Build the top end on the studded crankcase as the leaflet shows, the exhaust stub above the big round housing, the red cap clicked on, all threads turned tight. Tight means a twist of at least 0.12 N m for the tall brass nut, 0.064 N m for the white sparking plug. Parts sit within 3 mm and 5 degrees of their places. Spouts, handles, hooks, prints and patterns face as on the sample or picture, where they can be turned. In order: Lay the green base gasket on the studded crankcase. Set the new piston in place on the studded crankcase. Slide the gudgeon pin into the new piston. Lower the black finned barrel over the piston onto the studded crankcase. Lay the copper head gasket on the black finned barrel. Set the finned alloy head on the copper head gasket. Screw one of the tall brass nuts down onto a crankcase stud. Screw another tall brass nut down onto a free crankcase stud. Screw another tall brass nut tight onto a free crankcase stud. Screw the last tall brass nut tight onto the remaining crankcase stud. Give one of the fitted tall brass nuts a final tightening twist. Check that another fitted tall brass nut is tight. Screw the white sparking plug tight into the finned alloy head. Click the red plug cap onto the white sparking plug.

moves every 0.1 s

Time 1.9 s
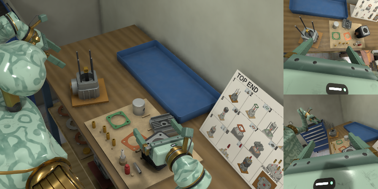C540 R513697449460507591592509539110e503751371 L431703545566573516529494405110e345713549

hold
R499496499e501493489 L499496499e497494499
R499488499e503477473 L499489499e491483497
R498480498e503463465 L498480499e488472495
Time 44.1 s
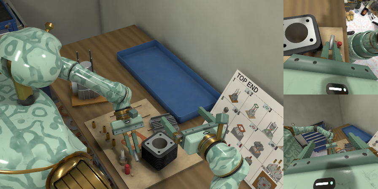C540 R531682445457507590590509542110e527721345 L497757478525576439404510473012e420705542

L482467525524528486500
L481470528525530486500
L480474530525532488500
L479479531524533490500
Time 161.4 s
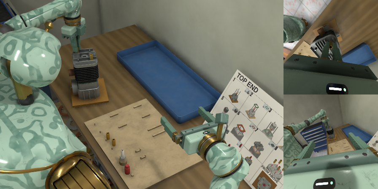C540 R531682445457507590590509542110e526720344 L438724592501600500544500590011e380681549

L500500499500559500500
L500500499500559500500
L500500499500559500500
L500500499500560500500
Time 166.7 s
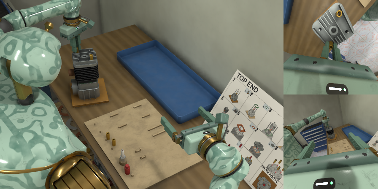C540 R531682445457507590590509542110e526720345 L438725592501600500440500420012e379675549

hold
L500500499500516500500
L501500499500539500500
L501500499500554500500e502501501
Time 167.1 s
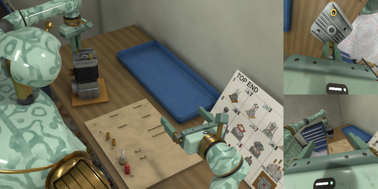C540 R531682445457507590590509542110e526720345 L438725592501600500422500438012e380675549

L500500499500559500500
L500500499500560500500
L500500499500560500500
L500500499500560500500
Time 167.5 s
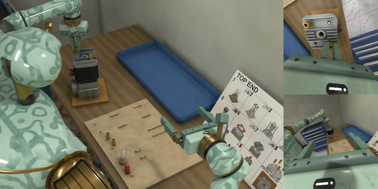C540 R531682445457507590590509542110e526721345 L438725592501600500402501520012e380677549

L500500499500559500500
L500500499500558500500
L500500499500559500500
L500500499500560500500
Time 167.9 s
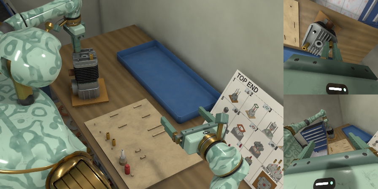C540 R531682445457507590590509542110e527721345 L438724592500600500443500582012e380679549

L500500499500560500500
L500500499500559500500
L500500499500559500500
L499500499500559500500
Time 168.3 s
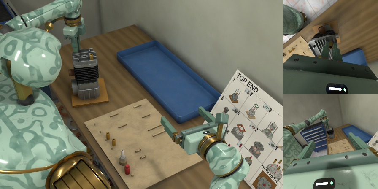C540 R531682445457507590590509542110e527721345 L438724592500600500537500593012e381682549

L499500499500559500500e500502500
L500500499500559500500
L500500499500559500500
L500500499500559500500
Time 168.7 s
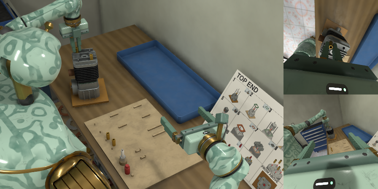C540 R531682445457507590590509542110e526720345 L438724592500600500595500532012e381683549

L500500500500560500500
L500500500500559500500
L500500500500559499500
L500500500500559499500
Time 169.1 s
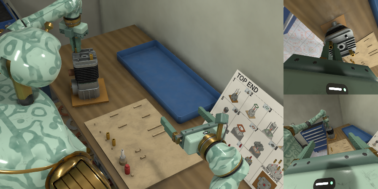C540 R531682445457507590590509542110e526720345 L438724592501600500585499448012e382686549

L500500500500559500500
L500500500500544500500
L500500499500520499500
hold
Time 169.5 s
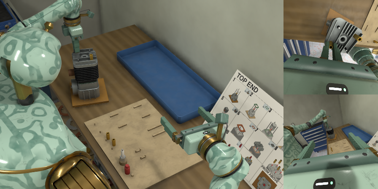C540 R531682445457507590590509542110e526720345 L438724592501600500539500408012e382688549

hold
L500500499500500500510
hold
L500500500
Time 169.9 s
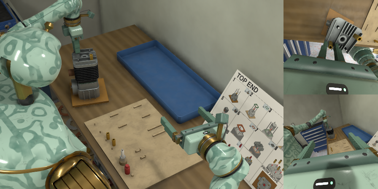C540 R531682445457507590590509542110e526720345 L438725592501600500539500408022e383689549

L500500500500485499500
L500499500500462499500
L499499500500447500500
L499499500500442500500
